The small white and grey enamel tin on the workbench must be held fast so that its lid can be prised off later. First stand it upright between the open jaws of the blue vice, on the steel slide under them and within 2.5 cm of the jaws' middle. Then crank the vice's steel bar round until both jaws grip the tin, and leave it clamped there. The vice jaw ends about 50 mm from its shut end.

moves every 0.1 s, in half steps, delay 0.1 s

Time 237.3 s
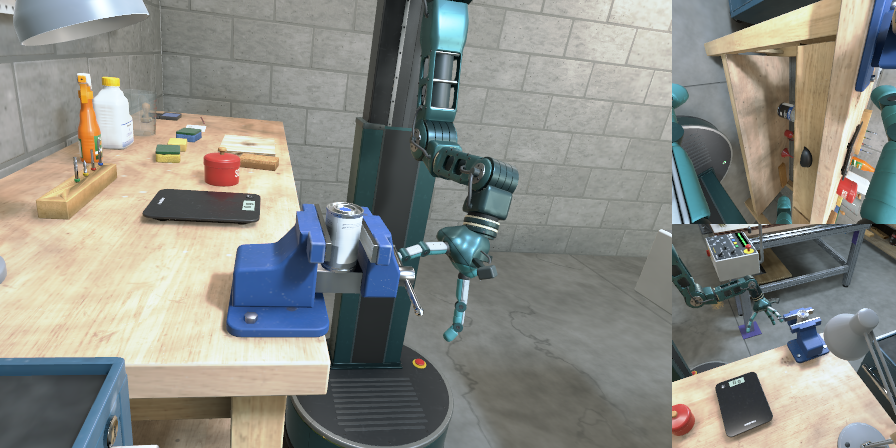C521 R541589419425565488437435542148t500391635i590552640m406554638e559539497

R501456473i511506491
R501466473i512507490
R502474475
R501478473i515509487
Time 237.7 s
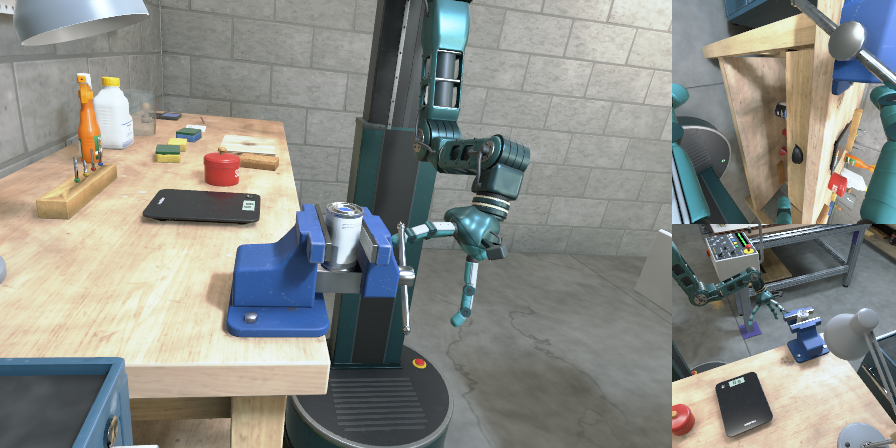C521 R541580414425565489438435544148t500392635i588551641m406554638e560538493

R500484476i519511483
Ri522513480
Ri525514478
Ri526515476
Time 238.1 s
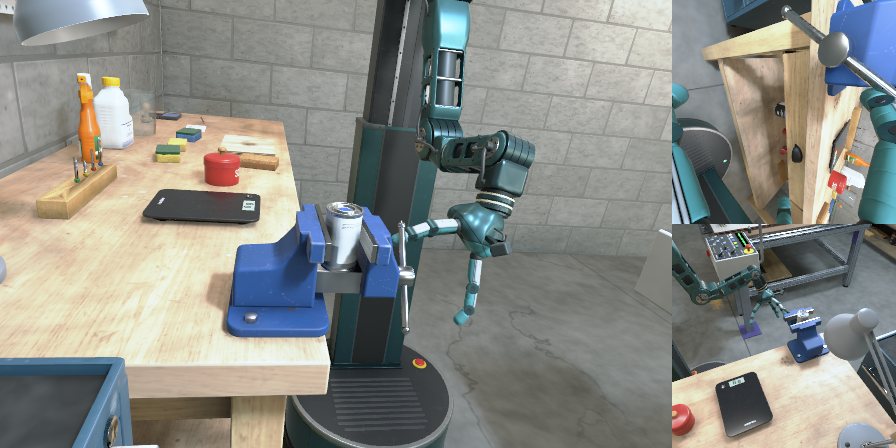C521 R542579413424565490439435545148t500392635i584548645m406554638e561538491

Ri526515473
hold
R501490487i522513474
R504494494i524514469
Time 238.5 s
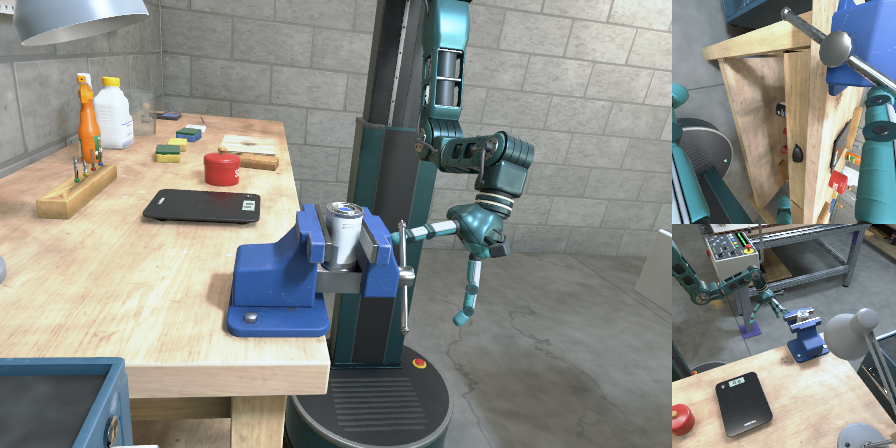C521 R541579413425565490438436545148t500392635i590552643m406554638e560538491

R514498502i524514468
R534500511i518511475
R555488515i515509478
R576472512i513507479
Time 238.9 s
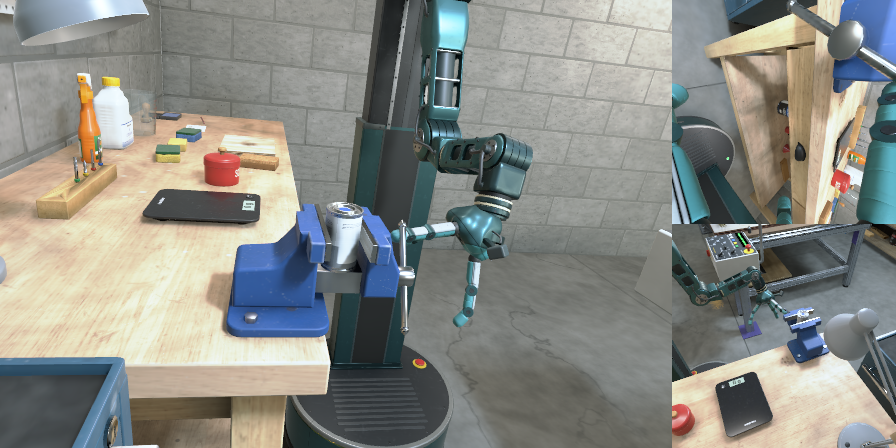C521 R542581415426566491438436546148t500391635i598556637m406554638e560538492

R578452508i510506482
R569444512i494496504
R551444510i489494511
R532456507i490494509
